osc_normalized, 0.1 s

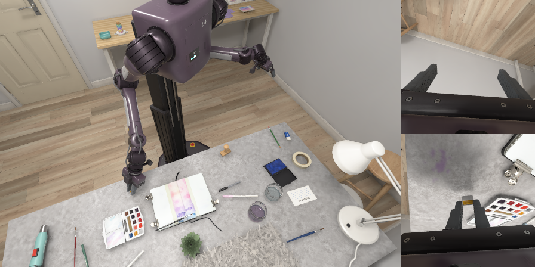R 44 -500 799, -3 -50 -87, 100 -7 0, 19. L 304 518 978, 23 52 -82, -94 34 -4, 110. Base. Camera 560 -644 1776, -34 51 -79, 84 54 -1

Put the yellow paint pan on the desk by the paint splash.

[-0.002, -0.001, -0.020, 0.000, -0.002, -0.106, 0.73, 0.000, 0.000, 0.000, 0.000, 0.000, 0.000, -1.00, 0.000, 0.000, 0.000]
